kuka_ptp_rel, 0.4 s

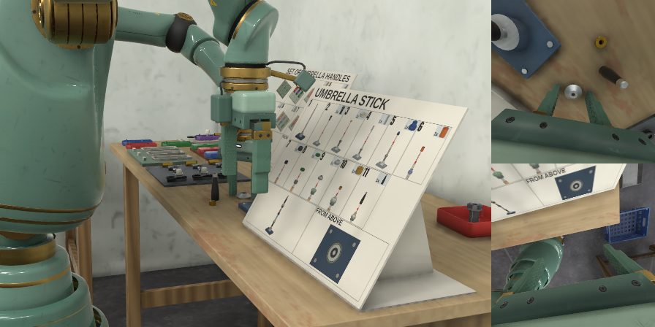R joints 13 130 -32 140 112 -49 46, 291 -407 161, 0 0 -100, 0 -100 0, 110. L joints 98 16 -117 93 -116 73 -86, 473 59 15, 0 -1 -100, -57 82 -1, 48. Torso joints 253. Base. Camera -28 -1226 353, 36 91 -19, 93 -36 1

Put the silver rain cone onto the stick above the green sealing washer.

L: PTP_REL {A1 0.06, A2 0.07, A3 0.00, A4 0.16, A5 0.01, A6 0.06, A7 0.05}
L: GRIP(22.5)
